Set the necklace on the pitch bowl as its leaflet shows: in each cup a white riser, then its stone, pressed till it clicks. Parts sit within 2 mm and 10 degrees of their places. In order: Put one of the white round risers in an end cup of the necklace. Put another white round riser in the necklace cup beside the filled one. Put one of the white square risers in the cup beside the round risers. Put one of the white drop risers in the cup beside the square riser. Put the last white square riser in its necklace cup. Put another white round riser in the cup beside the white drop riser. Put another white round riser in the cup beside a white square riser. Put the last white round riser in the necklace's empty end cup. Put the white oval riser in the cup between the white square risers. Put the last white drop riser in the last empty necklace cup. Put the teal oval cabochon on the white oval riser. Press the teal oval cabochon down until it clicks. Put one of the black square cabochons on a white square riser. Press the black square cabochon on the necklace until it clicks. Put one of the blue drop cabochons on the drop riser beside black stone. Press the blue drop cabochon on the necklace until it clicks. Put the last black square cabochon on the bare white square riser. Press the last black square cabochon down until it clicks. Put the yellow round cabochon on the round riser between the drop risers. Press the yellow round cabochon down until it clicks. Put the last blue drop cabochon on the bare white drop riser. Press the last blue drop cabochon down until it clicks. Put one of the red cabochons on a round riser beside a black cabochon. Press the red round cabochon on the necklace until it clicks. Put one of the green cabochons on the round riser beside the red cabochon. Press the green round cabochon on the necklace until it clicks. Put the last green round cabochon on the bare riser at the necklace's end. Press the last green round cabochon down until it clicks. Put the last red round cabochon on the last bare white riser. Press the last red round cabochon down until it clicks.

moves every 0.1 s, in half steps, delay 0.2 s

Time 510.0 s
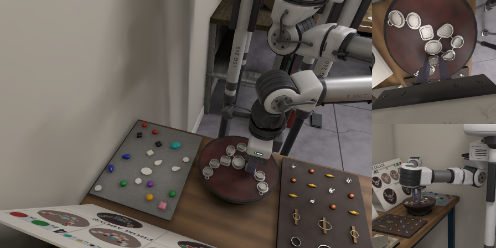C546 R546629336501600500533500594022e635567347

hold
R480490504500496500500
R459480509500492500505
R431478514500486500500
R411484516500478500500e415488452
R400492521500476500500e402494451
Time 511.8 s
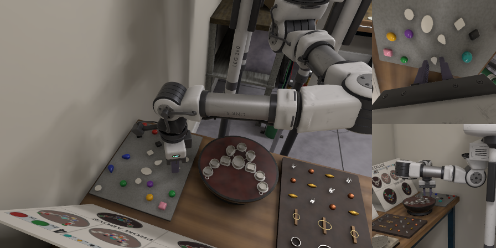C546 R497643346501600501484499599027e584570329

R500512500
R500524500498500500486
R500520500
hold
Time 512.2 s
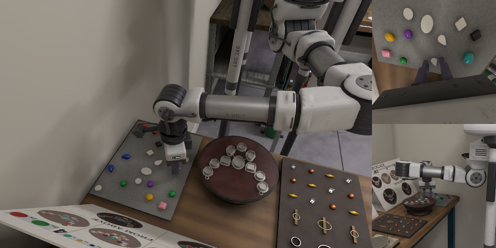C546 R497646346501600500484500599027e584571328

hold
R500500500
hold
hold
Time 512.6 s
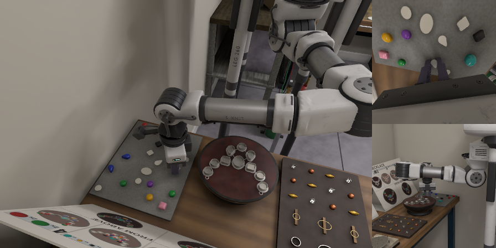C546 R497647346501600500485500599016e583572328

R500500500500500500496
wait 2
R502482500500510500500
R504460501500524500500
R515440501500546500500
R527432501500566500500
R543436499500574500500
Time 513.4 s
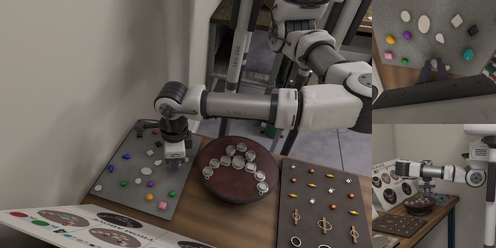C546 R498639346500600500503500600016e586568329

R555444499500574500500e557488509
R566454501500574498500
R572464501500574498500
R576476501502576498500
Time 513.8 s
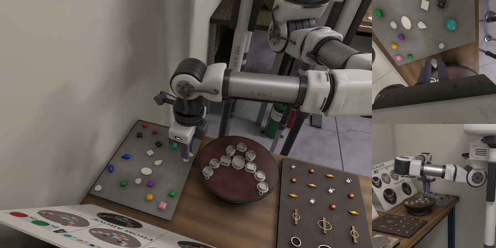C546 R509627346500600499555501584016e598564331

R580484500502576498500
R580492500500574500500
R580498500500574500500
R582504499500576498500
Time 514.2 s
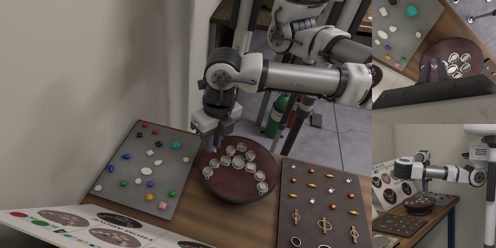C546 R526623346500600500591500542016e616566336

R580510500500574498500
R572514501500570498500
R559516500500562498500
R539516500500544498500
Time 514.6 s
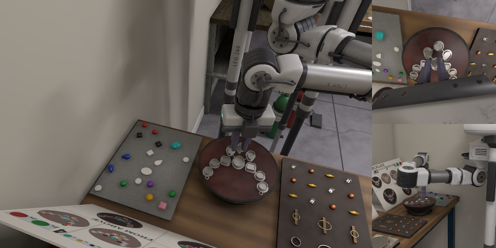C546 R542624346500600500599500489016e632571344

R521516502502526500500
R508510500
hold
hold
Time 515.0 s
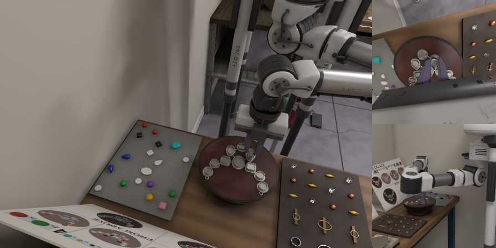C546 R548627347500600501594500467016e638574348

R500504498
R500510498
R500510500
R500504500500500500510
R500502500500500500505
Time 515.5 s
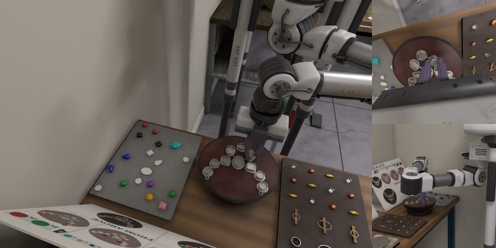C546 R548629346500600501595500467016e638575348

hold
hold
R500500500
hold
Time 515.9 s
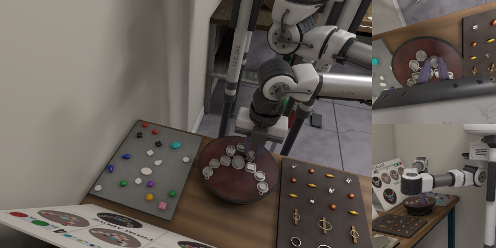C546 R548629346500600501595500467023e638575348

hold
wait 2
R477492505
R451486510500500500507e450496464
R422488516
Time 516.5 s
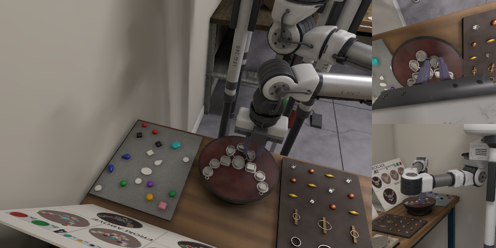C546 R546628347500600501595500467021e636575347

R402494520500496500500
R392498520500480500500
R392504522500460500500
R392508522500450500500
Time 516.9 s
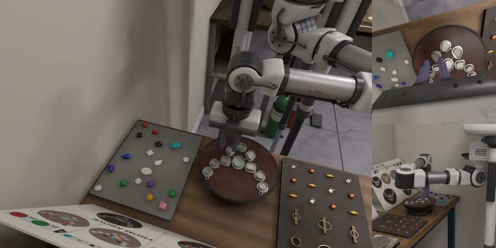C546 R527627350501600501596500473028e616572335

R392510522500448500500
R392516522498450502500
R392520522498450502500
R396528520500448500500e391516496
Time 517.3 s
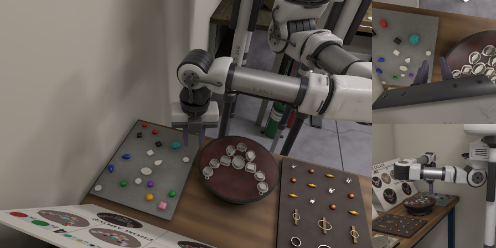C546 R504629355501600500599499510028e590570329

R400534519500448502500
R416544517500452502500
R435548513500458500500
R462544506500470500500
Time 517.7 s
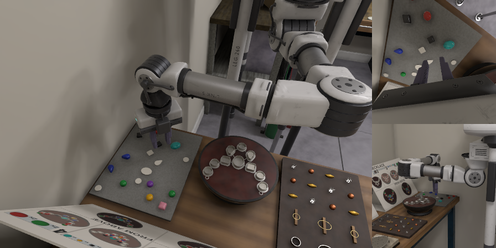C546 R483636359501600500589499546028e568573329

R484532501498484502500
R496516499498494502500
hold
hold
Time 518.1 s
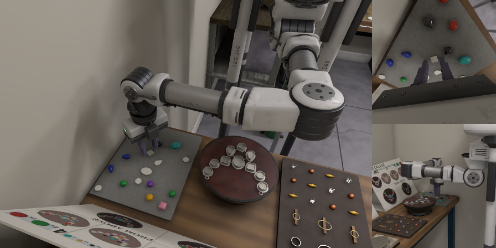C546 R478643360501600500581499558028e562576330

hold
R502512500
R502524500500500500486
R500520500
hold
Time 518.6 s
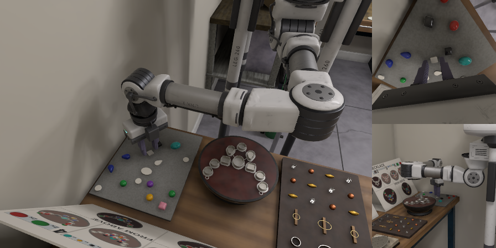C546 R478646360501600500581499558028e562578330

hold
hold
hold
R502500500500500500497
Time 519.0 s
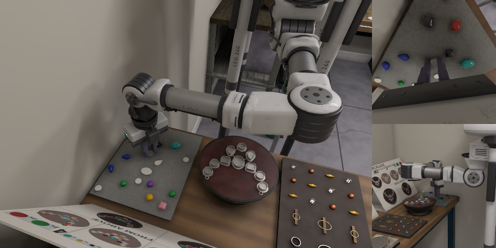C546 R478647360501600500581499558017e562578330

R502500500500500500497
R500500500500500500497
R500500500500500500497
hold
R500500500
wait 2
R507478496500496500500
R521454494500490500500
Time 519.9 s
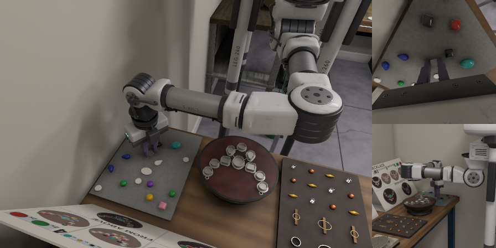C546 R478647360501600500581500558017e562578330

R546440484500480500500
R568440476500474500500
R585448468500470500500
R593458466502470500500
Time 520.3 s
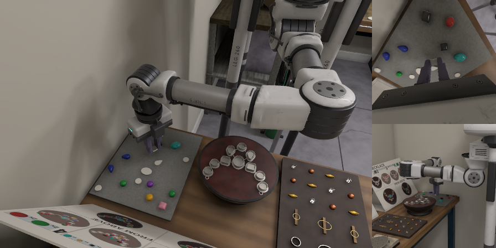C546 R485637357500600500575500567017e573572329

R597468466502470498500
R597474464500470498500e609488512
R599482463500470498500e608496518
R599486465500470500500
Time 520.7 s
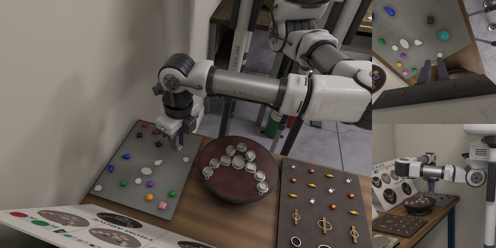C546 R505628350500600500558500581017e595567330

R590492469502472500500
R576500472502474498500
R551506479500482498500
R531510490500490500500
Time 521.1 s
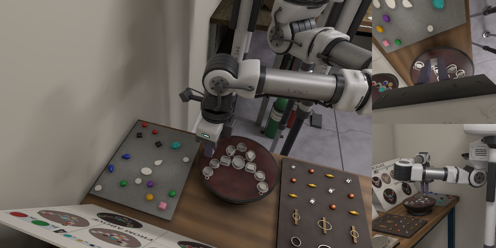C546 R525626344500600501539499592017e616567336

R513508495500496500500
hold
hold
hold
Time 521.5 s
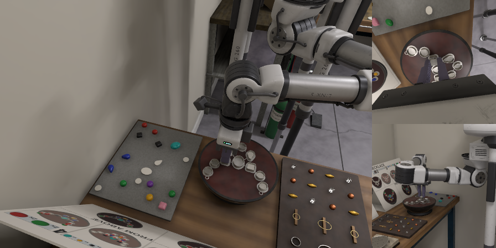C546 R531627341500600500533499594017e620568338

R500506500
R500510500
R500508500
R500504500500500500510
